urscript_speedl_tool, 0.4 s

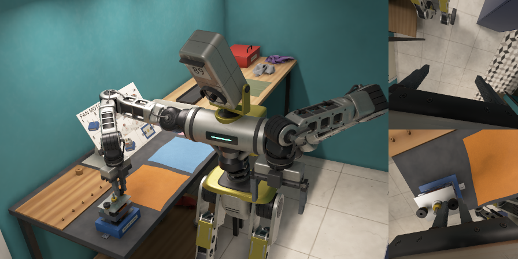R -330 842 1126, 0 100 0, 55 0 83, 24. L 172 635 763, 0 100 0, 89 0 -46, 110. Base. Camera 970, -3 47 88, 100 7 0

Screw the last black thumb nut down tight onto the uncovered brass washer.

speedl(in_tool([0.000, 0.000, -0.002, 0.00, 0.00, 0.99]), a=5) # right
rq_move(217) # right
speedl(in_tool([0.000, 0.000, 0.000, 0.00, 0.00, 0.00]), a=5) # left
rq_move(0) # left
set_base([0.000, 0.000, 0.000])
